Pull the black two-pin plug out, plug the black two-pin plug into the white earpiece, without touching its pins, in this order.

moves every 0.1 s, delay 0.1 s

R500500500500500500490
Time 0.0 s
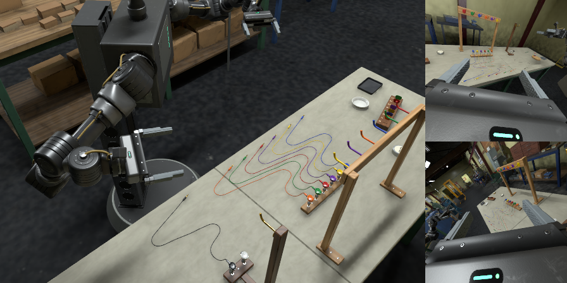C546 R477672411594511533529532410110e381711422 L546691582517513402402498482110e500717689

R502505496499502503500
R506513489499505507475
R511522482498508512500
R513528477498511515483
R515532475497513517500
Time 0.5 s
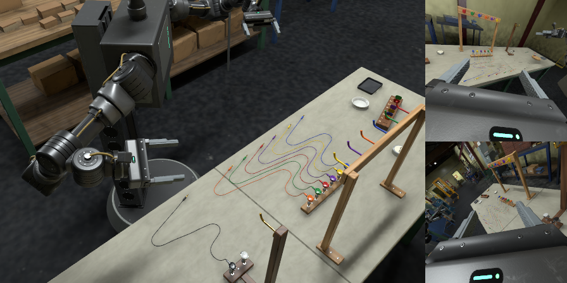C546 R481679406594524524516532407072e380705420 L546691582517513402402498482110e500717689

R514533476497513518485
R514534478498513517500
R514534479498515517485e503477493
R514534481498515516500e503477494
R513534483498515516485e508477491
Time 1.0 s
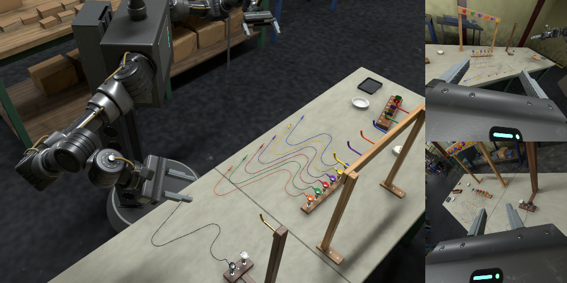C546 R488696395586551502485529405042e382694417 L546691582517513402402498482110e500717689

R513535485498516515500e514484489
R513535486498516515490
R514536488498517514500
R513536489497517514500
R514536491497517513500e527477484
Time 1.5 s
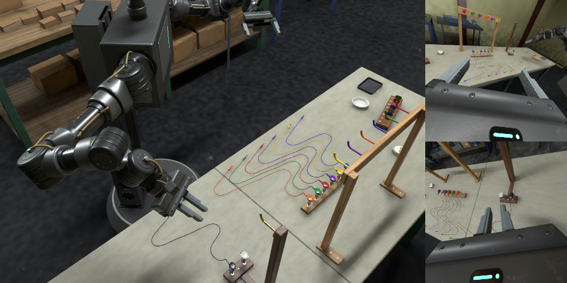C546 R494713388569569479455518413018e391686411 L546691582517513402402498482110e500717689

R514538491497517513500e534477484
R515539492497517512500
R515539492497517510500e547485483
R514533493497514508500e544490486
R511528495498511506500
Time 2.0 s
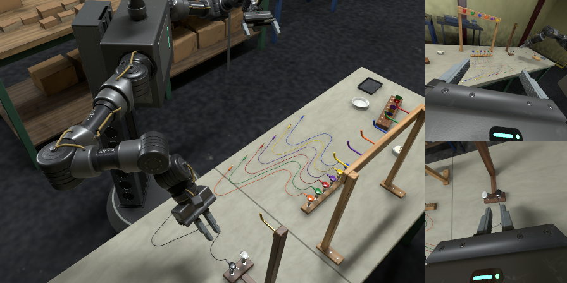C546 R502732384546579459431503428018e410677404 L546691582517513402402498482110e500717689

R507516497499507504500
hold
hold
R499500500
hold
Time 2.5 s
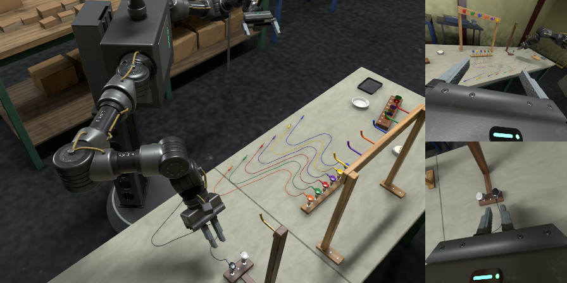C546 R503736383541580456426500432018e416678402 L546691582517513402402498482110e500717689

R500500500
hold
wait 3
R503508496501500501500
R506516492502500502500
R509524489503500503500
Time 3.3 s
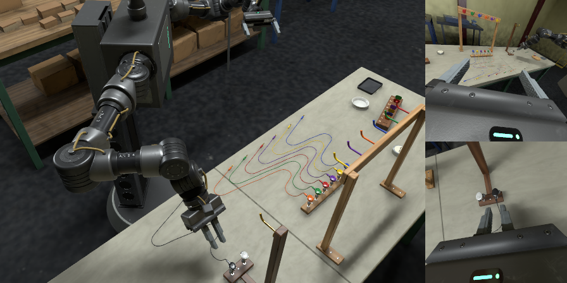C546 R504739382540581457426500432018e417678402 L546691582517513402402498482110e500717689

R510526489503500503500
R509524490503500502500
R507518492
R505511494
R503506497
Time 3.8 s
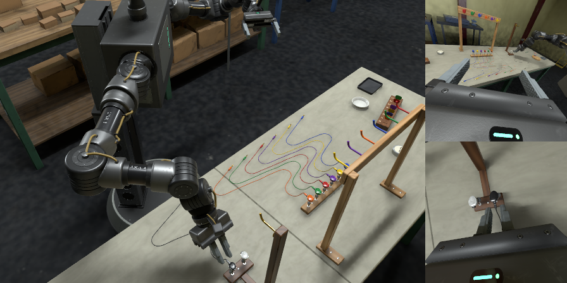C546 R508749377537584460426500432018e423679401 L546691582517513402402498482110e500717689

R501502499
R500501500
hold
R500500500500500500481
hold
hold
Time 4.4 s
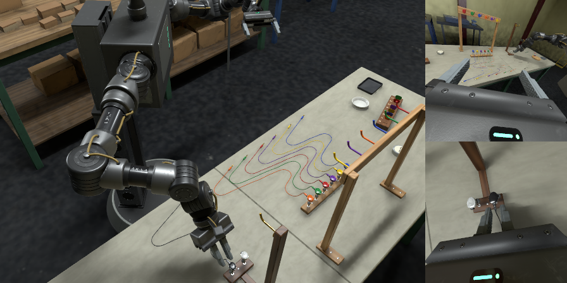C546 R509750377537584460426500432016e423679401 L546691582517513402402498482110e500717689

hold
hold
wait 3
R499500502
R497500503
R496500505
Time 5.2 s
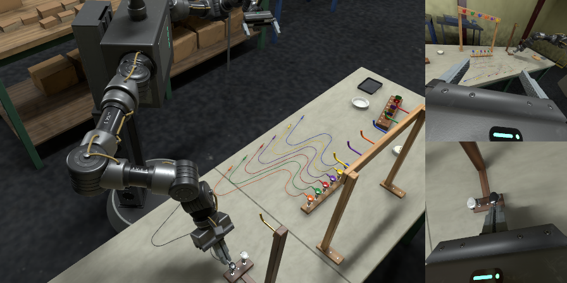C546 R509750377538583459426500432004e423679401 L546691581517513402402498482110e500717689

R494500506
R494500507
R496499505
R498500502
hold
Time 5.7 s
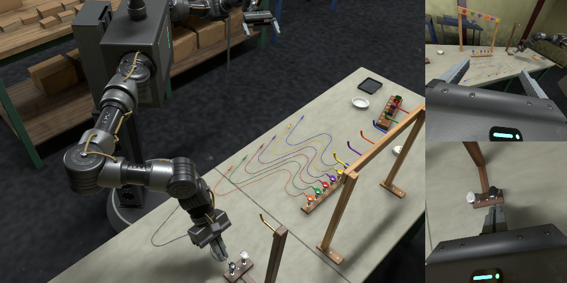C546 R507749380537584460426500432004e421679401 L546691582517513402402498482110e500717689

hold
hold
R504499506
R510500511
R517500517
R520500518
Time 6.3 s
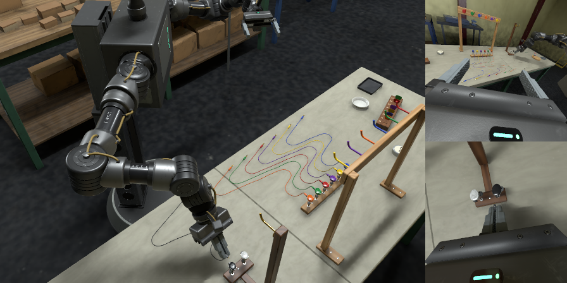C546 R510750383538583460426501432004e425679401 L546691582517513402402498482110e500717689

R518500515
R514500509
R509500503
R505500499
hold
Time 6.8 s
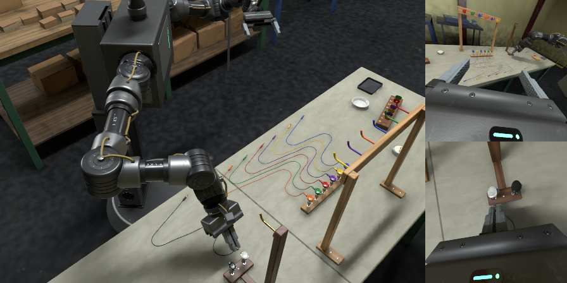C546 R516750387537584460426500432004e432681401 L546691582517513402402498482110e500717689

hold
hold
R502500499
R503500497
hold
hold
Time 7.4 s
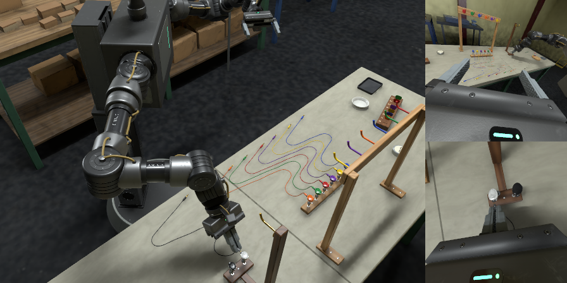C546 R517750386537584460426500432004e432681400 L546691582517513402402498482110e500717689

hold
R501500499
R502499498
R502500497
R503500497
R503500496
R504500495
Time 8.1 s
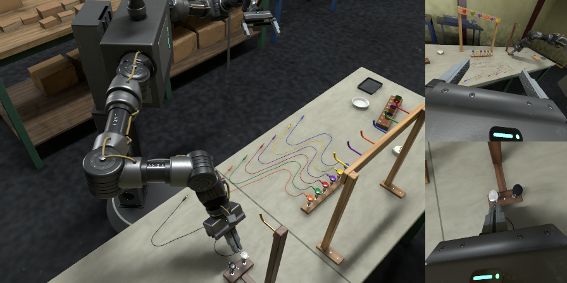C546 R517750386537584460426500432004e433681400 L546691582517513402402498482110e500717689

R504500495
R504500495
hold
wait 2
R501500499
R500500500
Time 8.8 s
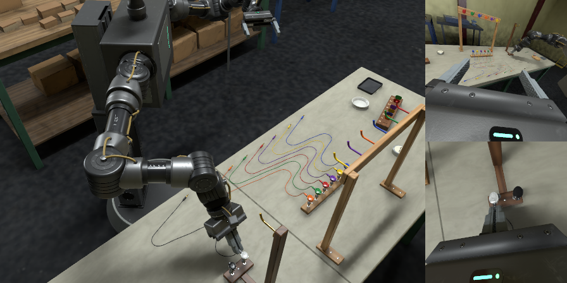C546 R518750385537584460427500432004e433681400 L546691582517513402402498482110e500717689

R499500501
hold
hold
R499500501500500501514
hold
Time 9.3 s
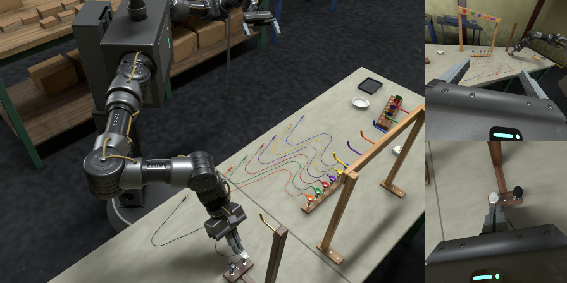C546 R518750385537583460426500432004e433681400 L546691582517513402402498482110e500717689

hold
hold
R500498500
R498494502
R495487506500499499512
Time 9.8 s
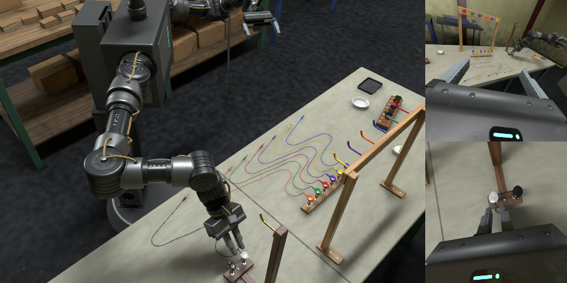C546 R517749386537584460426500432018e433681401 L546691582517513402402498482110e500717689

R490478512499497499500
R486470516497494498510
R483469521496491497500
R481472523496490496500
R484481520497492497500
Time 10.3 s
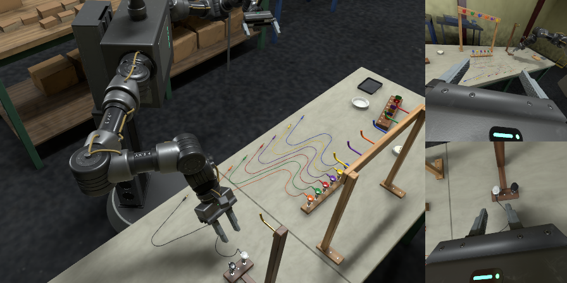C546 R510736394545580460434500425040e423678401 L546691582517513402402498482110e500717689

R489487514498494498500
R495495508
hold
hold
R500500500500500500500
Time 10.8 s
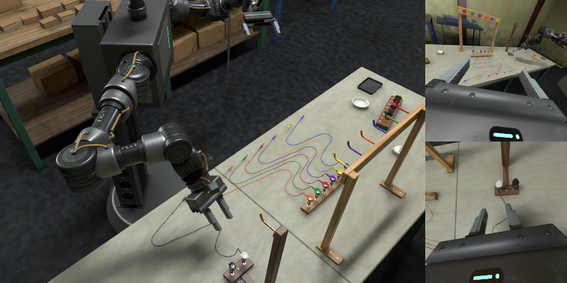C546 R507733398548579461438499422040e418677402 L546691582517513402402498482110e500717689

hold
hold
hold
hold
hold
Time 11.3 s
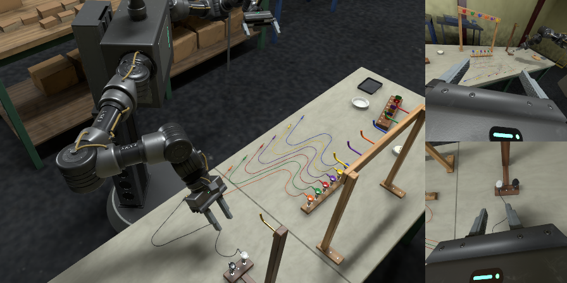C546 R507733398548579461438499422040e418677402 L546691582517513402402498482110e500717689

hold
hold
hold
hold
hold
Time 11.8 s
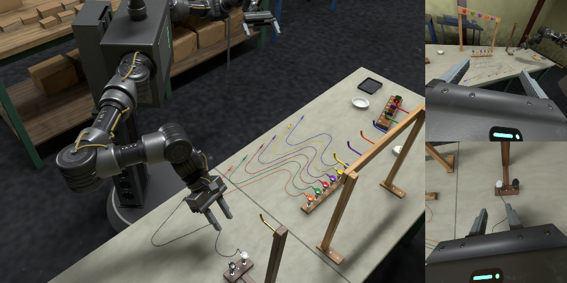C546 R507733398548579461438499422040e418677402 L546691582517513402402498482110e500717689

done
